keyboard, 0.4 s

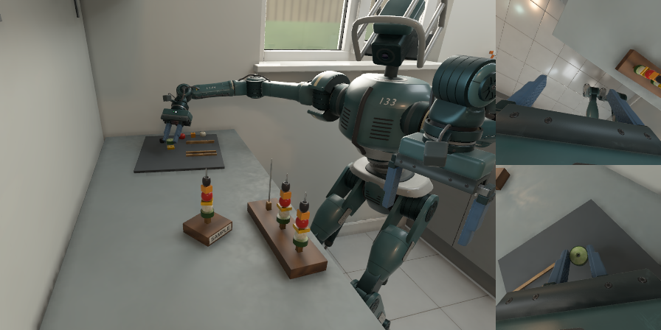R -287 435 1153, -17 71 -69, -97 0 24, 31. L 285 276 417, 0 100 0, -59 0 80, 110. Base. Camera 508, 1 42 91, 100 -3 0

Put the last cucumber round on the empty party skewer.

R> d61 r53 s63 q3 x2
